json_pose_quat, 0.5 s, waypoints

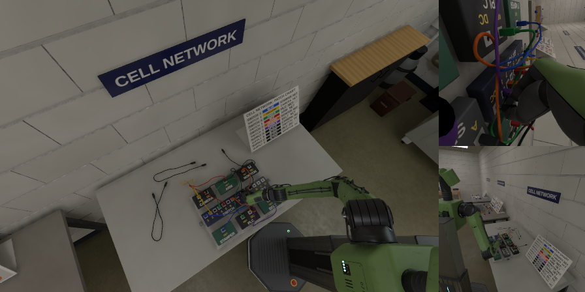R 384 -342 920, 52 -54 -67, 74 67 3, 1, tips 11 35 125, 17 56 126, 7 45 63, -10 44 56. Base. Camera 541 -81 2116, -1 -42 -91, -100 -3 2
{"arm": {"position": [0.384, -0.342, 0.920], "rotation": [0.379, 0.373, 0.833, -0.153], "gripper": 0.001, "thumb": [0.011, 0.035, 0.125], "index": [0.017, 0.056, 0.126], "middle": [0.007, 0.045, 0.063], "ring": [-0.010, 0.044, 0.056]}, "base": [0.000, 0.000, 0.000]}

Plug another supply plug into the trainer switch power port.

{"arm": {"position": [0.384, -0.342, 0.922], "rotation": [0.377, 0.372, 0.835, -0.152], "gripper": 0.000, "thumb": [0.016, 0.047, 0.122], "index": [0.018, 0.045, 0.122], "middle": [0.007, 0.044, 0.064], "ring": [-0.010, 0.043, 0.057]}}
